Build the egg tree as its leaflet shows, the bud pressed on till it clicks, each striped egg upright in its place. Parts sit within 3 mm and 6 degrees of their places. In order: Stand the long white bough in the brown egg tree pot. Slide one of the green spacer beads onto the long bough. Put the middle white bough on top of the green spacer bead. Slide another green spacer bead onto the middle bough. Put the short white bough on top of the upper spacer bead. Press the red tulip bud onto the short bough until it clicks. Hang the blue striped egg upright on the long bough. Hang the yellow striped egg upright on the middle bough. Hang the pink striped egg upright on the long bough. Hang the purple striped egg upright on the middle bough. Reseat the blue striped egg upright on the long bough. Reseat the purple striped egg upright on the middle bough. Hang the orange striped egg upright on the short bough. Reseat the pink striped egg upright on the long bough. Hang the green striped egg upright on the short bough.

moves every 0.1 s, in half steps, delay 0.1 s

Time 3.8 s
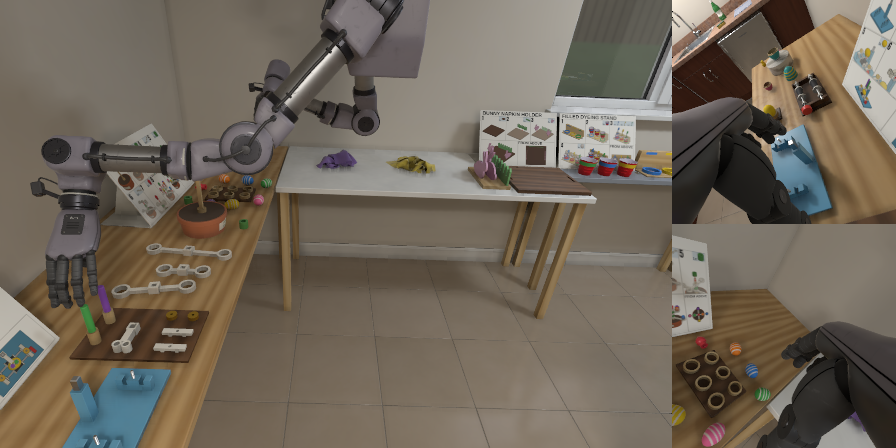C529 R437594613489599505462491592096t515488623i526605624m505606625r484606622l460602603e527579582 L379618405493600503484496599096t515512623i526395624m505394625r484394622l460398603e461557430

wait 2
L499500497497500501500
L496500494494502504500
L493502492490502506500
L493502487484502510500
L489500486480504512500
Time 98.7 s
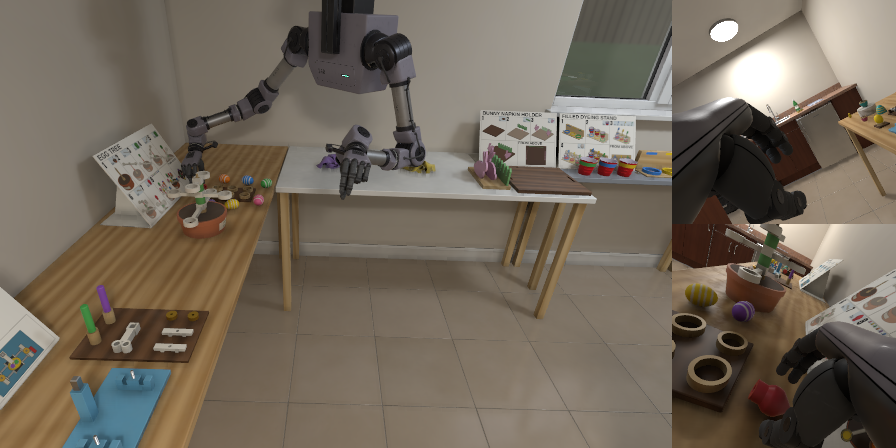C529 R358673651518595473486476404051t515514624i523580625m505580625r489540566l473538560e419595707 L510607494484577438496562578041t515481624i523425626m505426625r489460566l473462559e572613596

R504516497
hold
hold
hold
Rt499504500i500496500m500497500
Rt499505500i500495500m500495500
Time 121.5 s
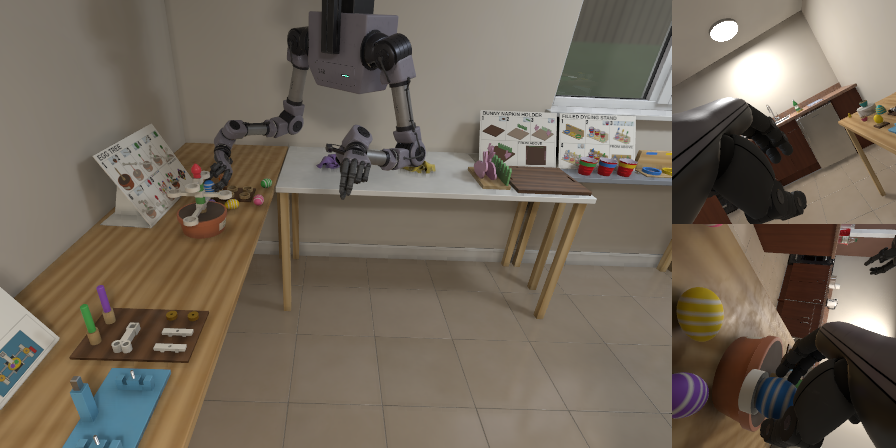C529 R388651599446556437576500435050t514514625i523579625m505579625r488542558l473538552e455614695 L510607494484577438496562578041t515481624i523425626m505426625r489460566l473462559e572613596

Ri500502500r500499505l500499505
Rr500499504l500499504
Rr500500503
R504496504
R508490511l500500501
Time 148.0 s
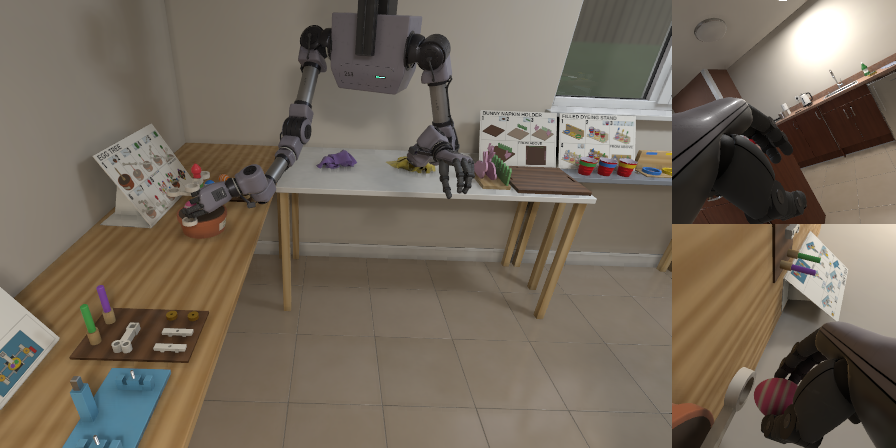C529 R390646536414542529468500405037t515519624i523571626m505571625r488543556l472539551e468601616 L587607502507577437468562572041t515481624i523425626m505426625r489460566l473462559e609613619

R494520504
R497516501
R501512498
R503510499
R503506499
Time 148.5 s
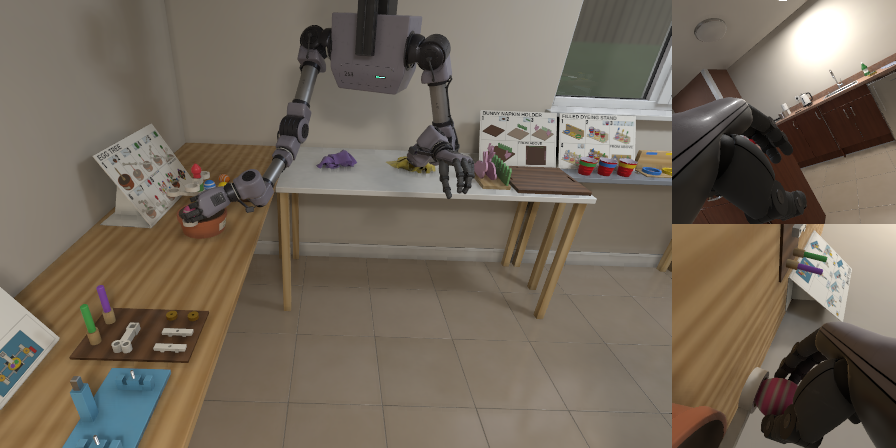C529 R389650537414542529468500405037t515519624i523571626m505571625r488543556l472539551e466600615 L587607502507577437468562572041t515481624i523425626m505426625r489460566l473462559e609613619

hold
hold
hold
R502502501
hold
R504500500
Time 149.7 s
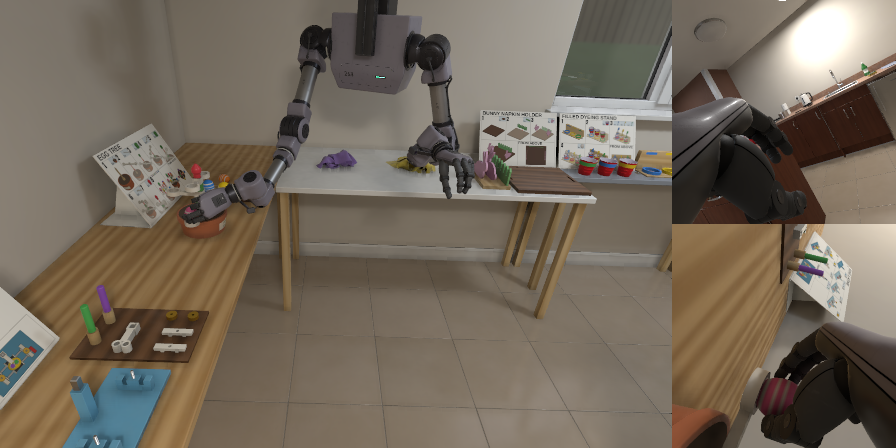C529 R389651537414542529468500405037t515519624i523571626m505571625r488543556l472540551e466600615 L587607502507577437468562572041t515481624i523425626m505426625r489460566l473462559e609613619

Rl500499500
Rt500499500i500501500
Ri500501500m500501500
Rt500497500i500503500m500503500
Rt500494500i501508500m500507500r500499503l500499502
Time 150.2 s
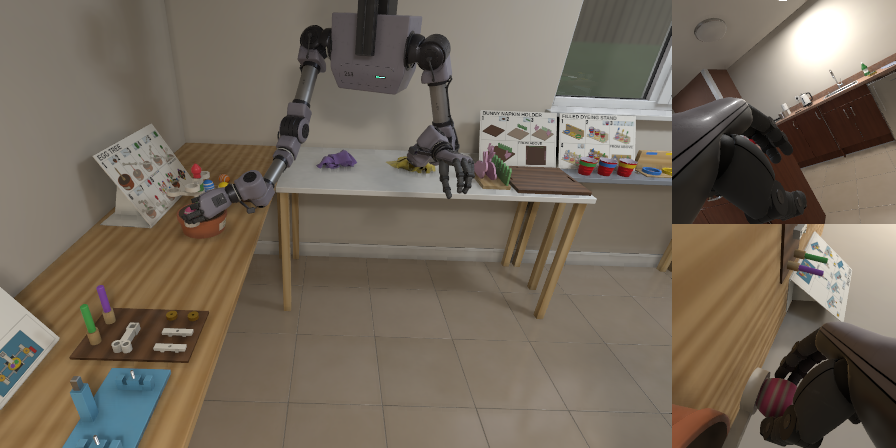C529 R389651537414542529468500405042t515517625i523573626m505573625r488543556l472539551e466600615 L587607502507577437468562572041t515481624i523425626m505426625r489460566l473462559e609613619

Ri501509500m500508500r500499505l500499504
Rt500497500i501506500r500499505l500499506
Rr500499505l500499505
Rr500499505l500500504
Rr500499504
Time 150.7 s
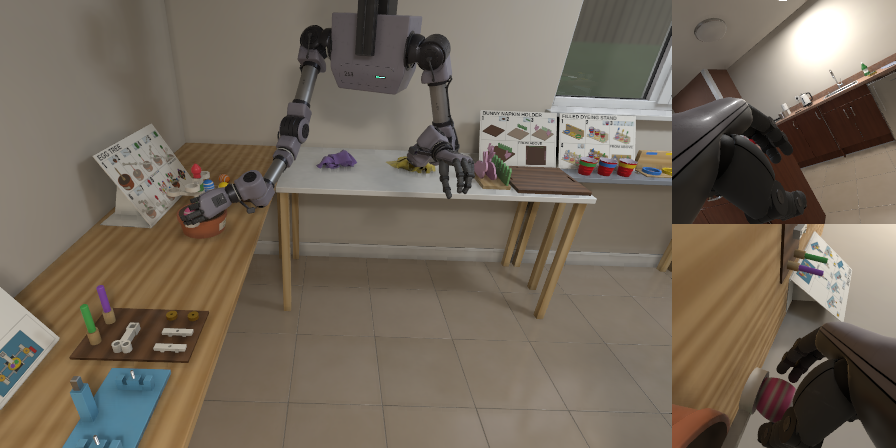C529 R389651537414542529468500405056t515511625i524582626m505582625r489541563l473538557e466600615 L587607502507577437468562572041t515481624i523425626m505426625r489460566l473462559e609613619

R505498498l500500502
R513492496t500501500
R527484491
R537474489498500499500t500498500i500502500m500503500
R540458496493504496500t500497500i500503500
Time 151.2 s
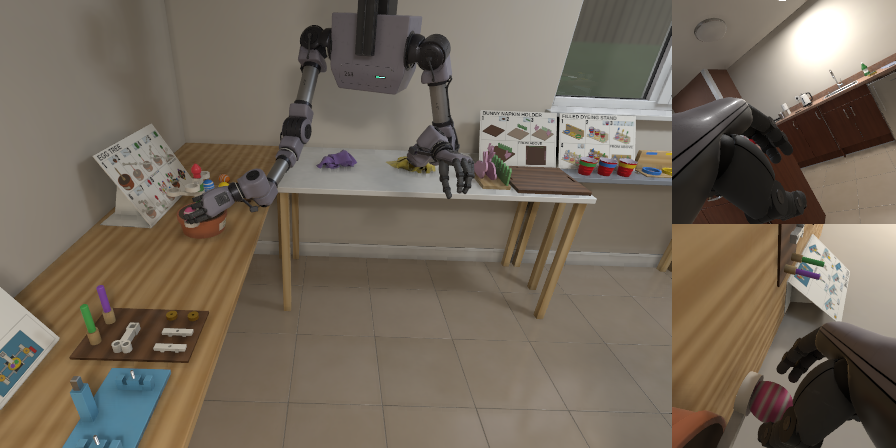C529 R393649536414542529468500405055t515512625i524582626m505582625r489540566l473538560e468601615 L587607502507577437468562572041t515481624i523425626m505426625r489460566l473462559e609613619

R532446507488508494500
R519434521481512488500
R504430531478514486500
R495430540473516486500
R493432546471518486500
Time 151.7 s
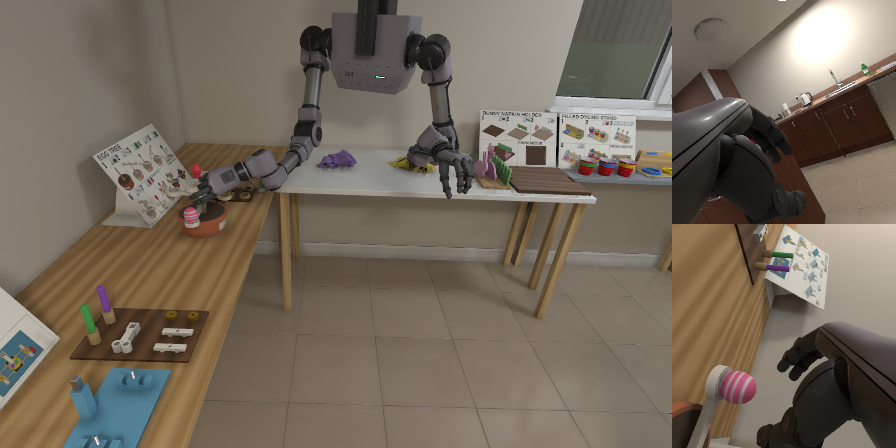C529 R399633540421555529459489409061t515509625i524585626m505584625r489540566l473538560e478606621 L587607502507577437468562572041t515481624i523425626m505426625r489460566l473462559e609613619

R491438545471518486500
R491442545471518487500
R490448546471518487500
R490456546473518486500
R490460546471518487500
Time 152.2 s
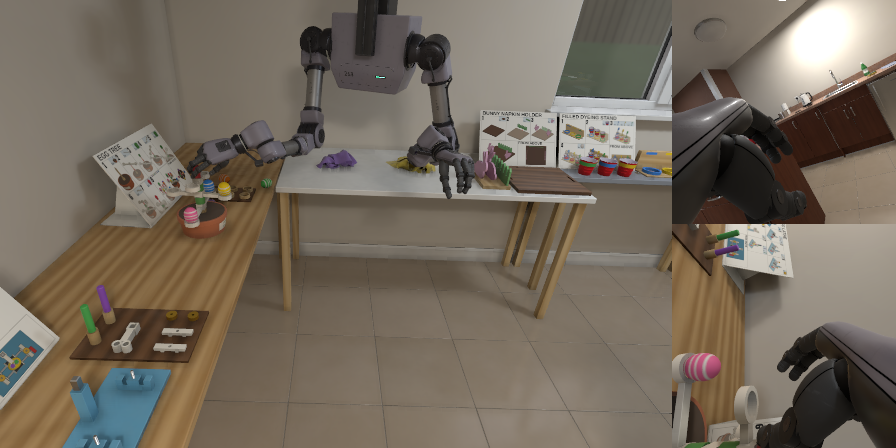C529 R397619552434572522444472422061t515509625i524585626m505584625r489540566l473538560e480609628 L587607502507577437468562572041t515481624i523425626m505426625r489460566l473462559e609613619

R492464547471518487500
R493472550471518487500
R491476549471518487500
R491484549469518486500
R491492549471518487500
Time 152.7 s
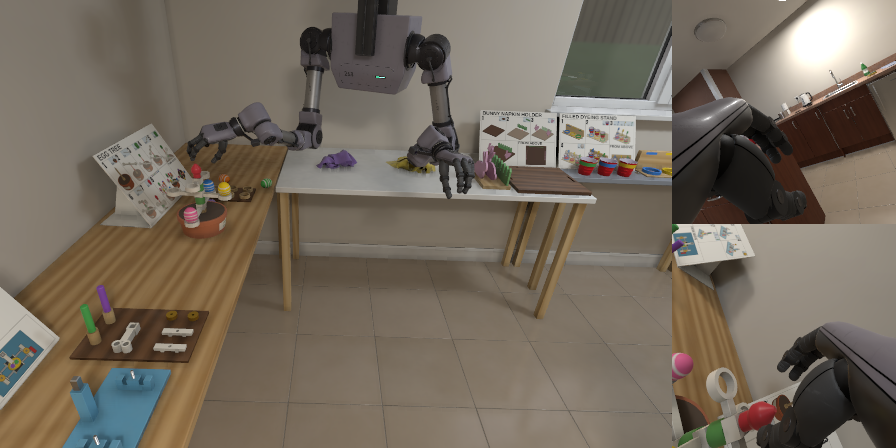C529 R395611565446584509428461442061t515509625i524585626m505584625r489540566l473538560e478612636 L587607502507577437468562572041t515481624i523425626m505426625r489460566l473462559e609613619

R491498549471516487500
R491504549471516487500
R490510551471516487500
R492516552469516486500
R492522552469516486500
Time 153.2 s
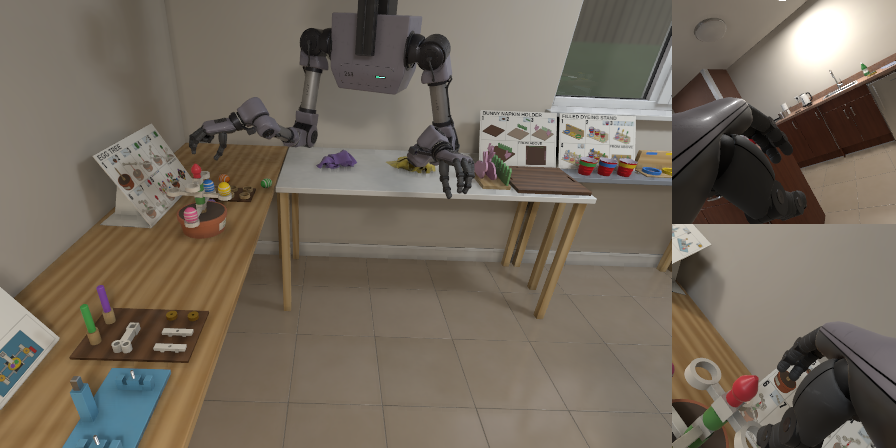C529 R393612577457590492416457466061t515509625i524585626m505584625r489540566l473538560e473615650 L587607502507577437468562572041t515481624i523425626m505426625r489460566l473462559e609613619

R492530552469516486500
R490536551469514486500
R492542552469514486500
R491550554470516485500
R492556552470514485500
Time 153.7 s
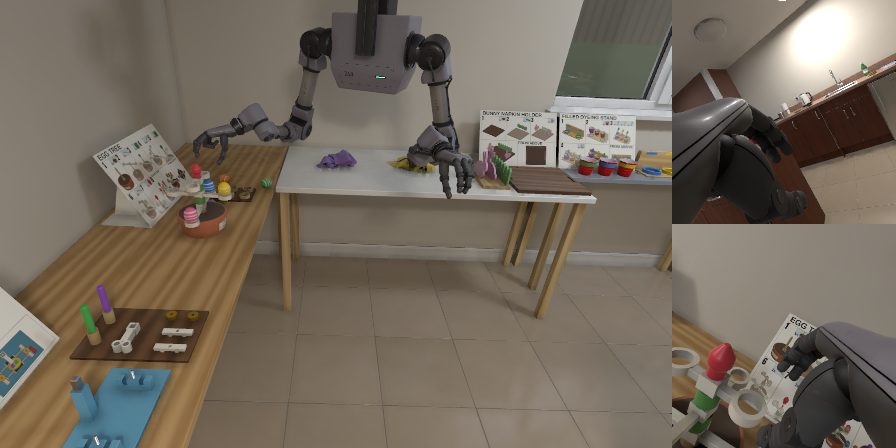C529 R391621590467589470408462490061t515509625i524585626m505584625r489540566l473538560e466614674 L587607502507577437468562572041t515481624i523425626m505426625r489460566l473462559e609613619

R492564552470514485500
R491570554471514483500
R491578554469514482500
R491584554469514482500
R492590552470514480500
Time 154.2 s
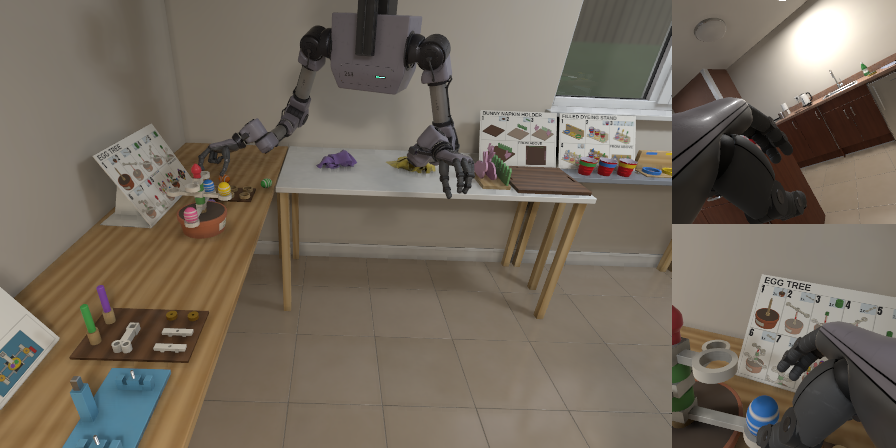C529 R389640603475583450403477510061t515509625i524585626m505584625r489540566l473538560e461606697 L587607502507577437468562572041t515481624i523425626m505426625r489460566l473462559e609613619

R493590548471514481500
R493588546475514483500
R495582540479512485500
R496562529483508489500
R496542521488504492500
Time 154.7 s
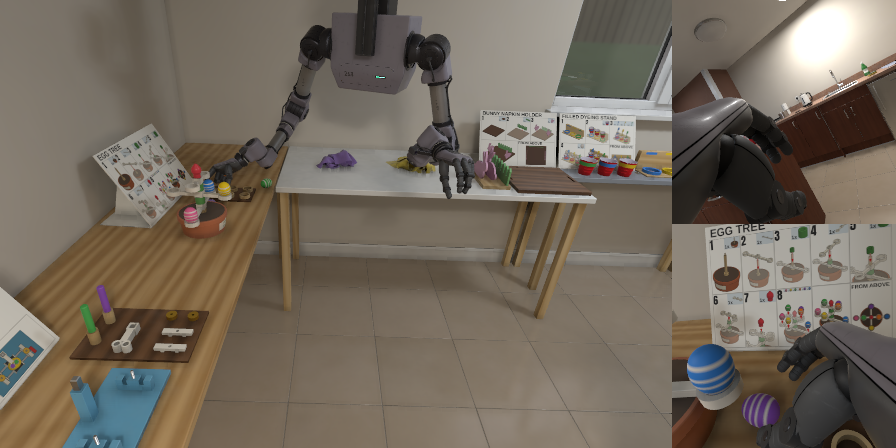C529 R388662614480573434403496525061t515509625i524585626m505584625r489540566l473538560e461602705 L587607502507577437468562572041t515481624i523425626m505426625r489460566l473462559e609613619

R496522512494502495500
hold
hold
hold
R495506488
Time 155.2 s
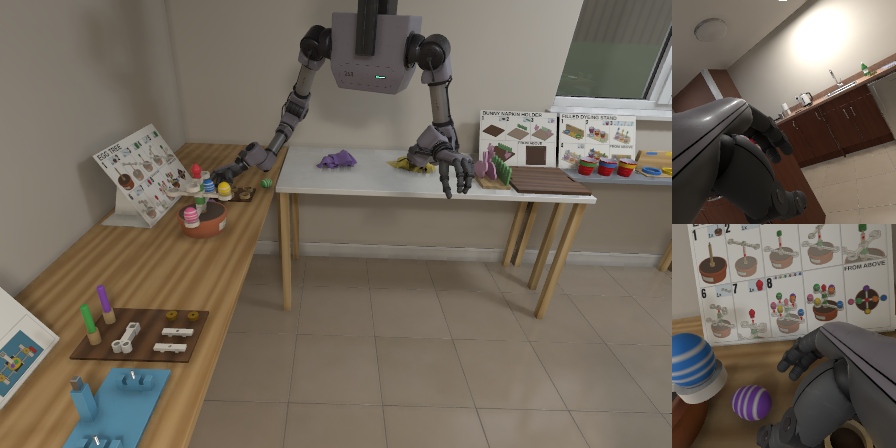C529 R387666616482571432403500526061t515509625i524585626m505584625r489540566l473538560e461602705 L587607502507577437468562572041t515481624i523425626m505426625r489460566l473462559e609613619

R489512474
R484518461
R484524456500498500500
R488528462
R492526471
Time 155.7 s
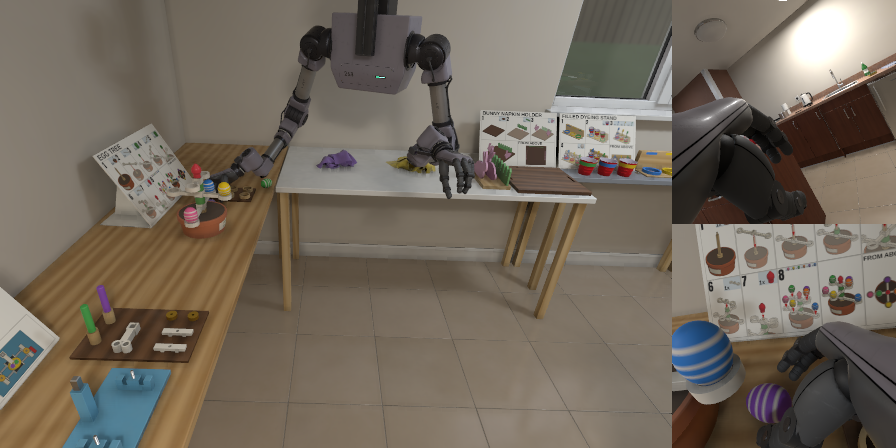C529 R384671608482571431403500525061t515509625i524585626m505584625r489540566l473538560e461606696 L587607502507577437468562572041t515481624i523425626m505426625r489460566l473462559e609613619

R496518482
R496510489
R497506496
hold
hold
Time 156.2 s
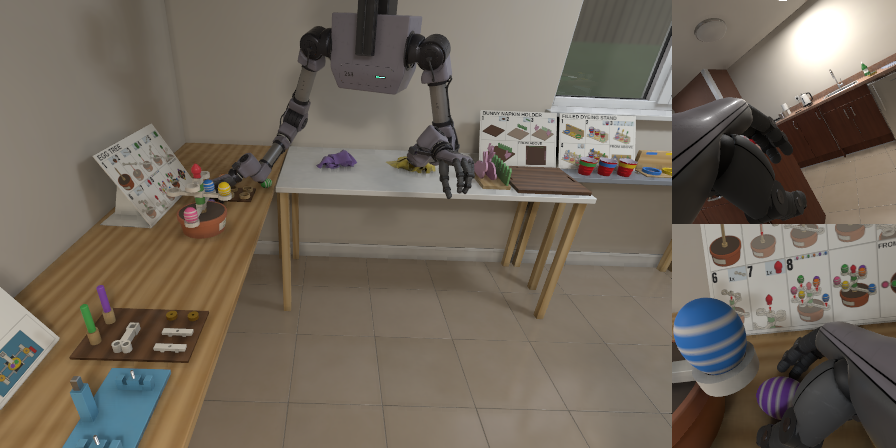C529 R383674604482571431403500525061t515509625i524585626m505584625r489540566l473538560e461609690 L587607502507577437468562572041t515481624i523425626m505426625r489460566l473462559e609613619

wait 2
Rt500501500m500498500
Rt500504500i500497500m500495500
Rm500495500
Rt500504500i500497500m500495500
Rt500504500i500496500m500495500
Rt500504500i500496500m500495500
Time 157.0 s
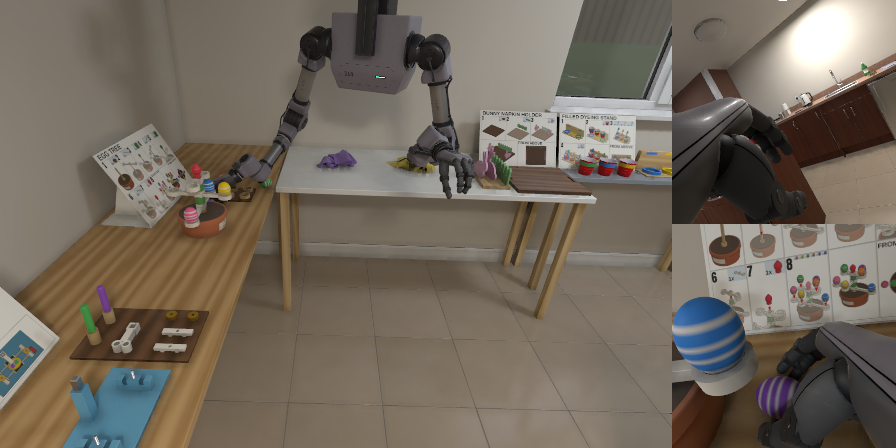C529 R383674604482571432403500525053t515513625i524582626m505579625r489540566l473538560e461609690 L587607502507577437468562572041t515481624i523425626m505426625r489460566l473462559e609613619

Rt500504500i500495500m500495500
Rt500504500i499494500m500495500
Rt500504500i499494500m500495500
Rt500504500i499493500m500495500
Rt500499500i499493500m500500499
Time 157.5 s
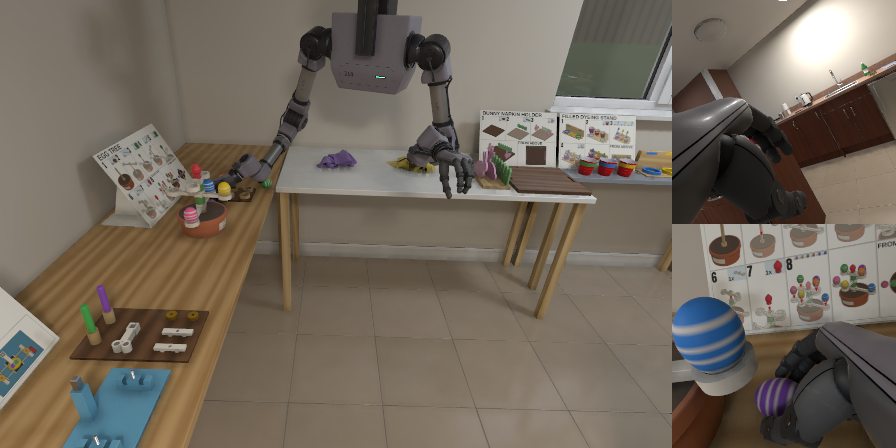C529 R383674605482571432403500525040t515518625i523574626m505572626r489540566l473538560e461609690 L587607502507577437468562572041t515481624i523425626m505426625r489460566l473462559e609613619

Rt500501499i500497499m500498499
Rt500508499i500497499m500496499l500500499
Rt501515498i500495499m500494499r500500497l500500497
Rt501518497i499493499m500493498
Ri499492498r500500497l500500497
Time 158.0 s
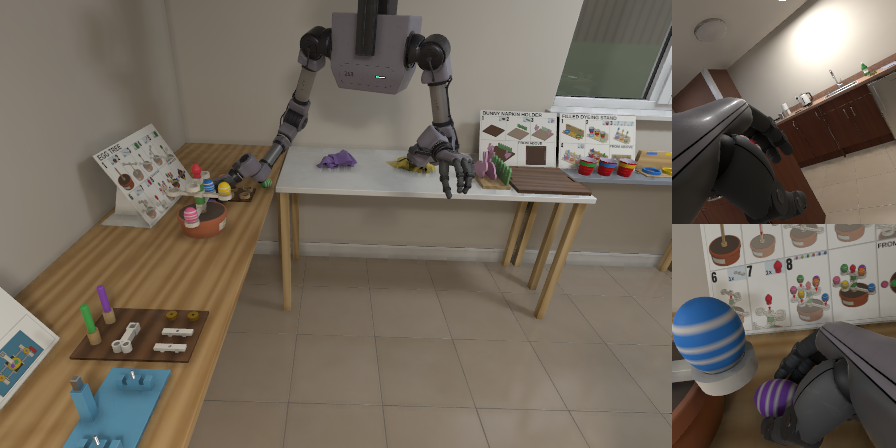C529 R383674605482571432403500525038t515518625i523571626m505571625r489540565l473538558e461609690 L587607502507577437468562572041t515481624i523425626m505426625r489460566l473462559e609613619

Rm500491498r500500497l500500498
Rm500491497l500500498
Rr500500497l500500498
R500498500
R502494505t502516497r500501497l500501498
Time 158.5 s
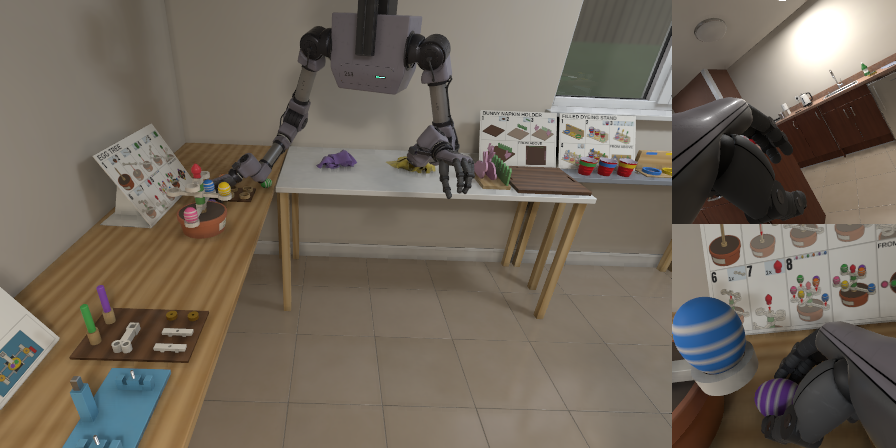C529 R383674605482571432403500525037t515519625i523570625m505570625r489540560l473538554e461609690 L587607502507577437468562572041t515481624i523425626m505426625r489460566l473462559e609613619

R504488511
R505474521
R505460530r500501498l500501498
R502448535502500501500
R498440530506498501500
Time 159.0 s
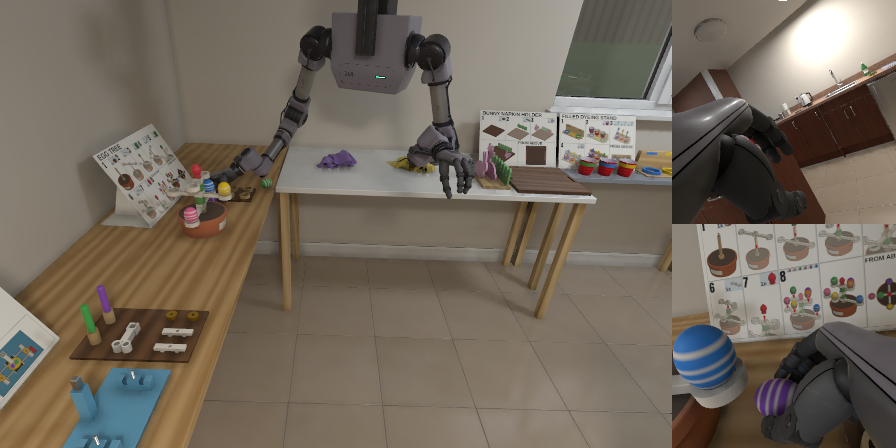C529 R384668610482571432403500525037t515518625i523570625m505570625r488542556l472539552e460606696 L587607502507577437468562572041t515481624i523425626m505426625r489460566l473462559e609613619

R484434514513496500500
R470432498520494501500
R457430483528492503500
R453432474532490503500
R452434467535488502500
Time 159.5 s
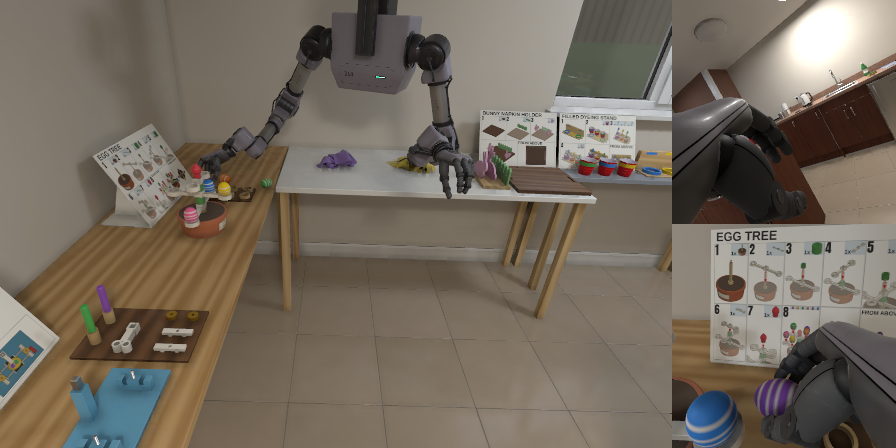C529 R377650611485582444402495520037t515518625i523570625m505570625r488542556l472539551e450598704 L587607502507577437468562572041t515481624i523425626m505426625r489460566l473462559e609613619

R453440465535488502500
R457446465537488503500
R461454462537490503500
R466460460537490503500
R469468460537490503500
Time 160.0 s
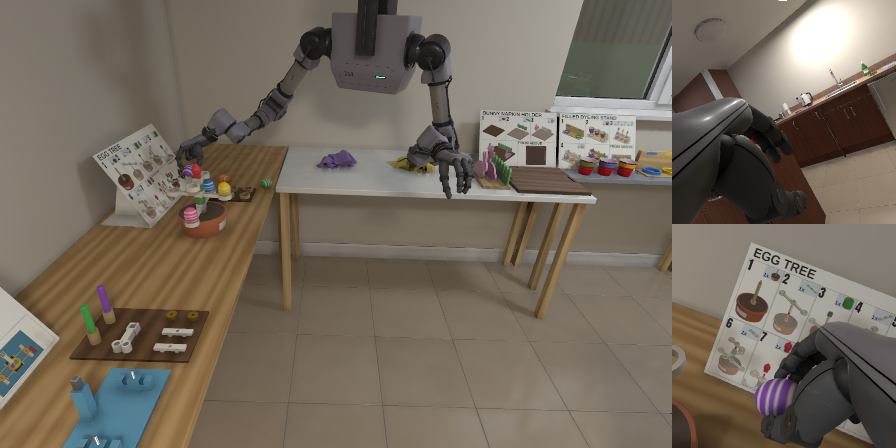C529 R366636603487595472401489507037t515518625i523570625m505570625r488542556l472539551e438598690 L587607502507577437468562572041t515481624i523425626m505426625r489460566l473462559e609613619

R474474458537488503500
R478478455537488503500
R484484456537488503500
R488490453537488503500
R493494452537490503500
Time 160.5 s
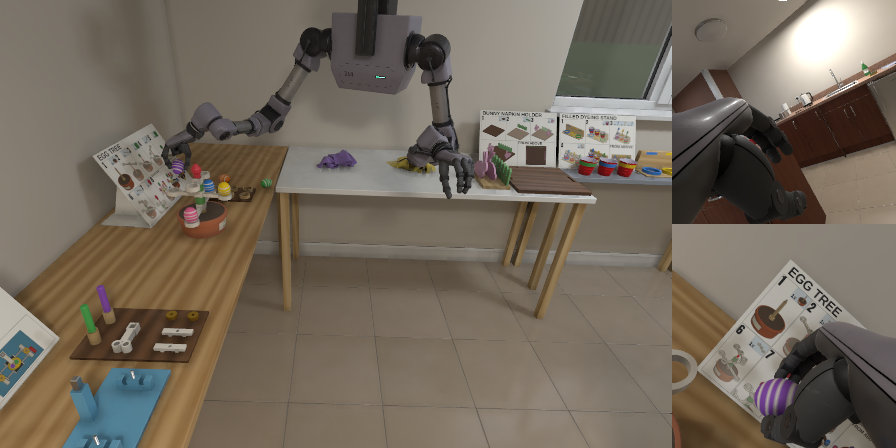C529 R360631593487599503401487491037t515518625i523570625m505570625r488542556l472539551e437603662 L587607502507577436468562572041t515481624i523425626m505426625r489460566l473462559e609613619

R498496452537490503500
R502498447537488503500
R507500447534488504500
R511504447534488504500
R515506445537488503500
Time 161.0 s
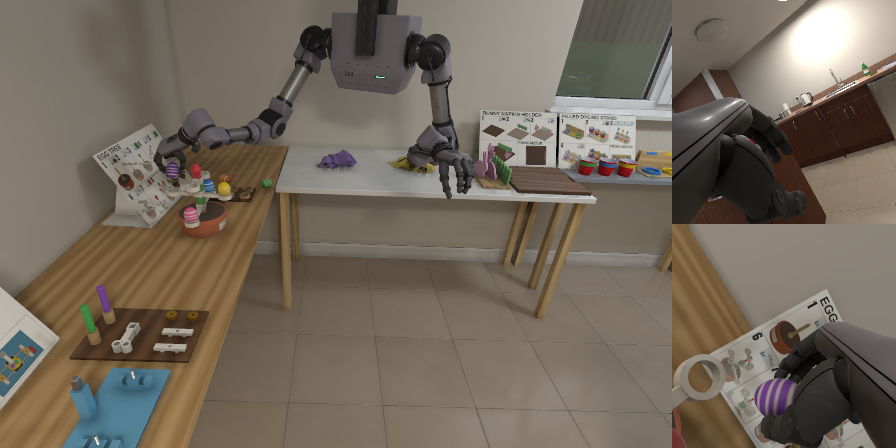C529 R360630581483593534403490478037t515518625i523570625m505570625r488542556l472539551e442601635 L587607502507577436468562572041t515481624i523425626m505426625r489460566l473462559e609613619

R518506442537488503500
R523504442535490502500
R525506446532490503500
R525504450529490504500
R522504462523492503500
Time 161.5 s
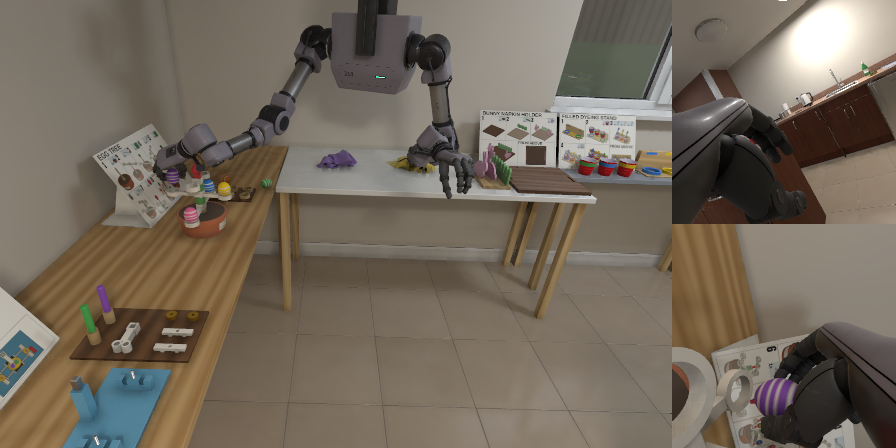C529 R365631567476577559406497466037t515518625i523570625m505570625r488542556l472539551e447592614 L587607502507577436468562572041t515481624i523425626m505426625r489460566l473462559e609613619

R515502474515494501500
R506500488
hold
R500500500500500500500
hold
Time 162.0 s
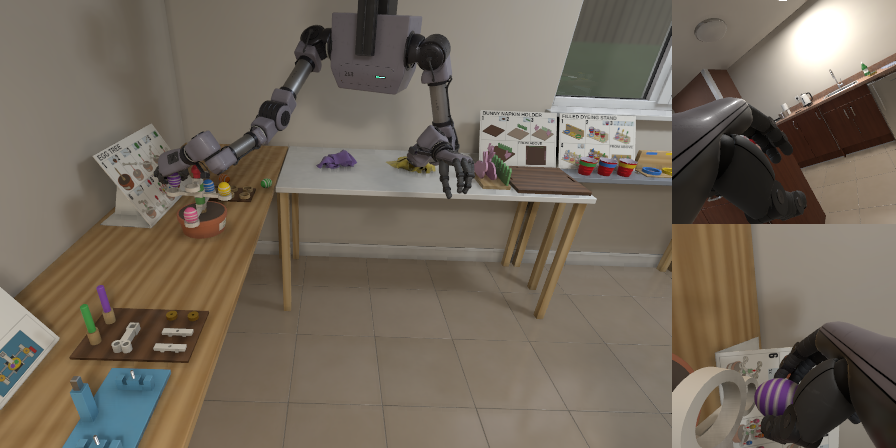C529 R368631562473571566407500463037t515518625i523570625m505570625r488542556l472539551e449586606 L587607502507577437468562572041t515481624i523425626m505426625r489460566l473462559e609613619

hold
R496504504501500498500
R491510509503500499500
R487516512504500500500
R489520512504500500500
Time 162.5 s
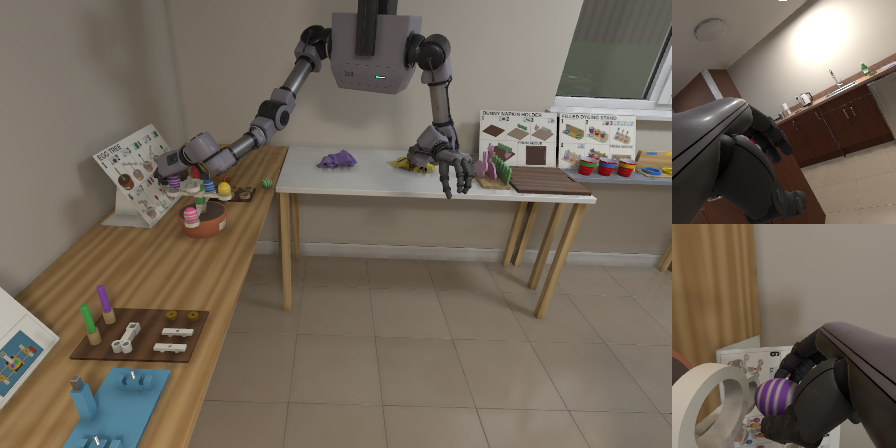C529 R367632564474570567407501463037t515518625i523570625m505570625r488542556l472539551e449585606 L587607502507577437468562572041t515481624i523425626m505426625r489460566l473462559e609613619

R491520509503500499500
R495520506503500499500t500516497r500501500l500501500
R496518503
R499514502
R500510500
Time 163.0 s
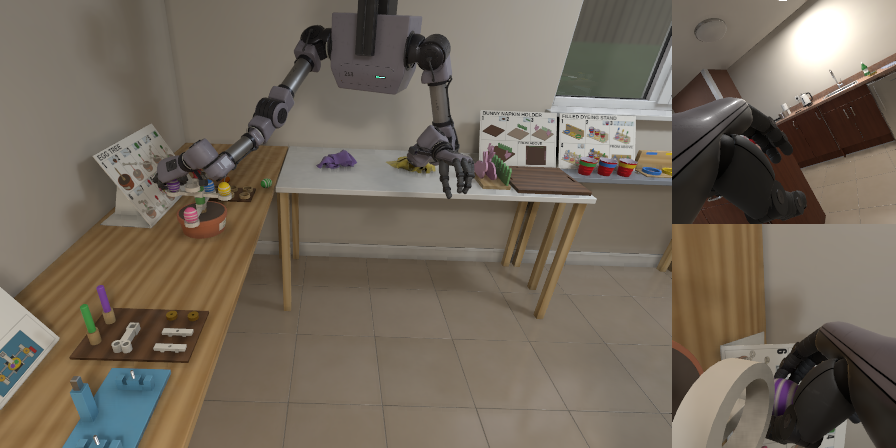C529 R365638566474568569407502463037t515518625i523570625m505570625r488543556l472540551e447583605 L587607502507577437468562572041t515481624i523425626m505426625r489460566l473462559e609613619

R500508500
hold
hold
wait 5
Rt501508499i500497500m500495499
Rt499500500i500499500m500499500
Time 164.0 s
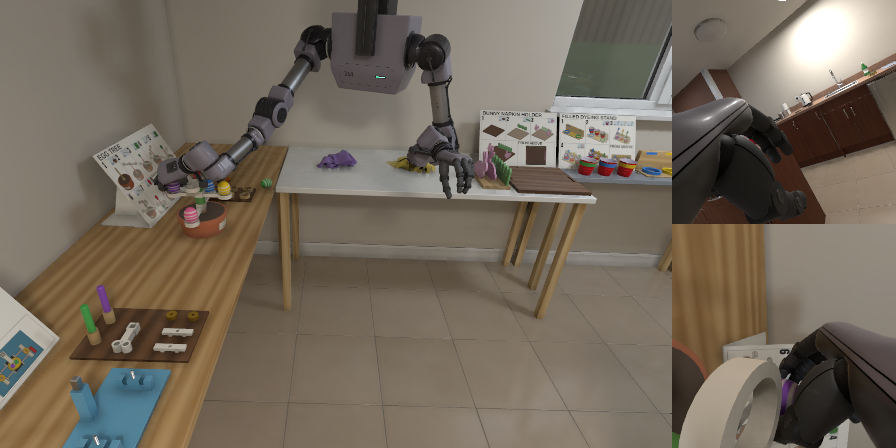C529 R365639566474568569407502463037t514518625i523570625m505570625r488543556l472540551e447583604 L587607502507577437468562572041t515481624i523425626m505426625r489460566l473462559e609613619

Rt500499500i500501500m500501500
hold
Rt500499500i500501500m500501500
Ri500501500m500501500
Rt500495500i501505500m500505500
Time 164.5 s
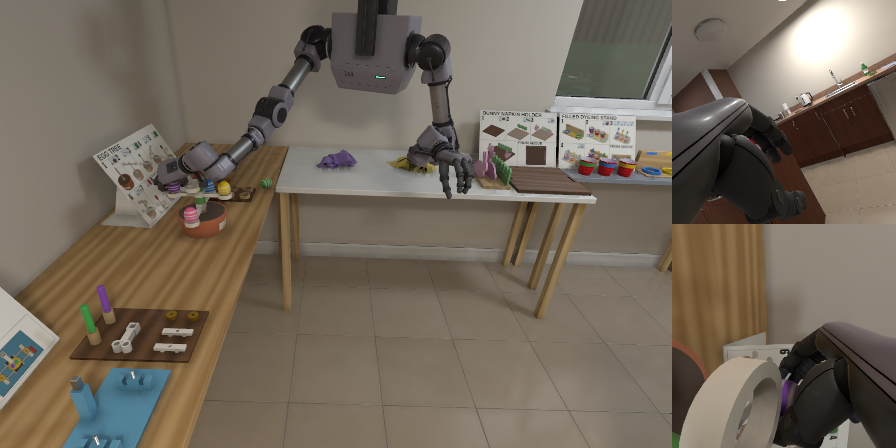C529 R365639566474568569407502463041t514516625i523572626m505572626r488543556l472540551e447583604 L587607502507577437468562572041t515481624i523425626m505426625r489460566l473462559e609613619

Rt501493500i501509500m500510500r500498505l500499504
Rt501495500i501508500r500497506l501497505
Rt501499500r500498507l501498506
Rt500501500r500499505l500499504
Rr500500504l500500503
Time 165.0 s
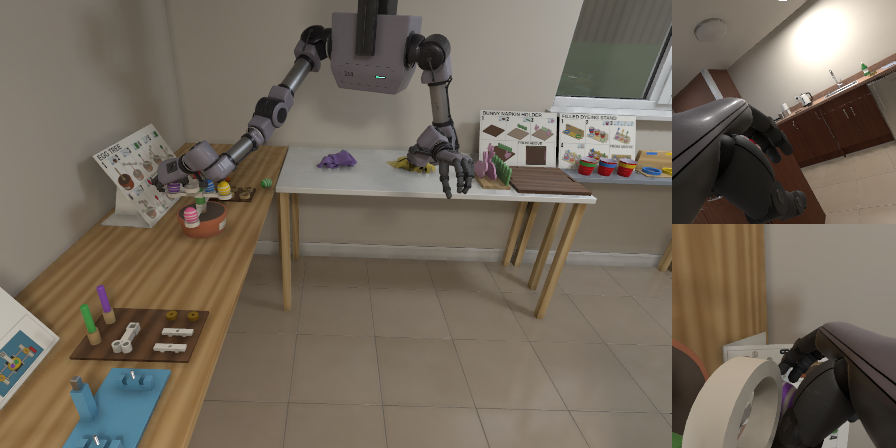C529 R365639566474568569407502463056t515510625i524581626m505582626r489540562l473538556e447583604 L587607502507577437468562572041t515481624i523425626m505426625r489460566l473462559e609613619

R502498496l500500502
R504492493
R506482483
R508470475
R508462475496502500500t500497500i500503500m500503500
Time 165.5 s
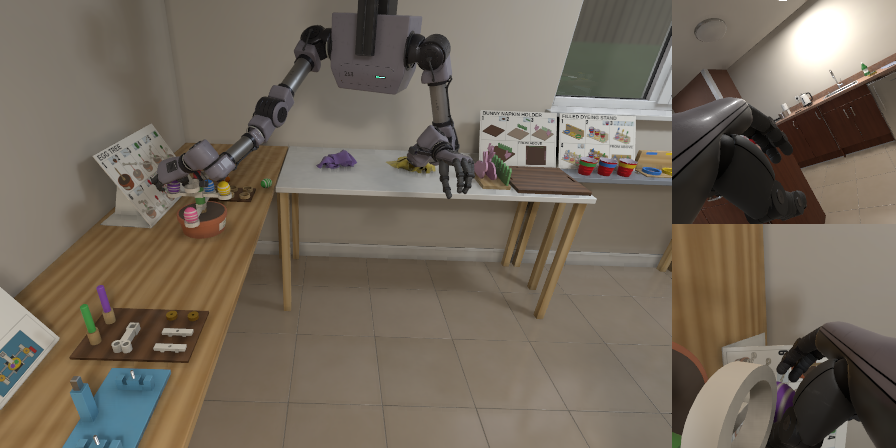C529 R366637564474568569407502463056t515511625i524582626m505582626r489540566l473538559e447581603 L587607502507577437468562572041t515481624i523425626m505426625r489460566l473462559e609613619

R505460487491506500500
R498466508484510501500
R488472532477512502500
R484478550471514503500
R483480556470518503500
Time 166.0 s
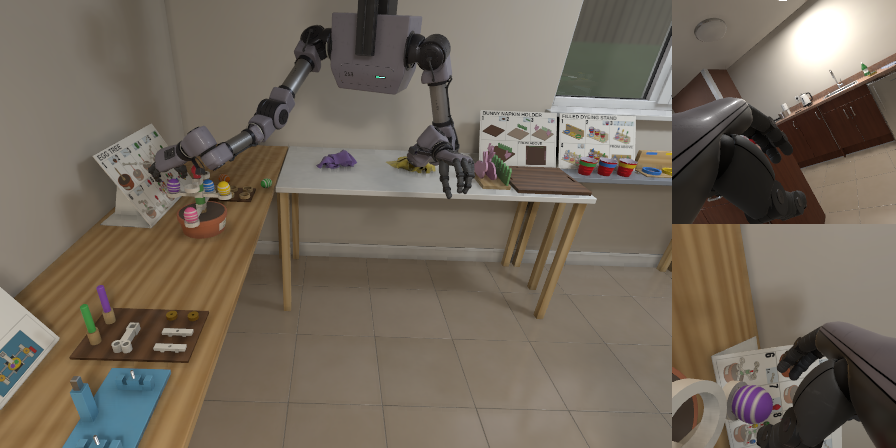C529 R366628563478576561405497469061t515509625i524584626m505585626r489540566l473538559e448586607 L587607501507577437468562572041t515481624i523425626m505426625r489460566l473462559e609613619

R484480557470518503500
R489482557470518503500
R493484557467520503500
R500486554467520503500
R503488551467518503500
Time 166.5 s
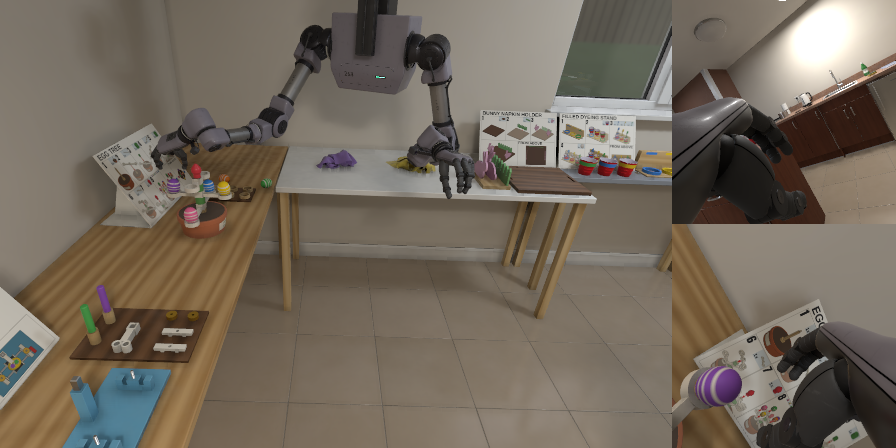C529 R363624578484590540402488487061t515509625i524584626m505585626r489540566l473538559e445597625 L587607502507577437468562572041t515481624i523425626m505426625r489460566l473462559e609613619

R507492548468518502500
R512496547470518503500
R516496544468518502500
R520502544468518502500
R524506541467520503500
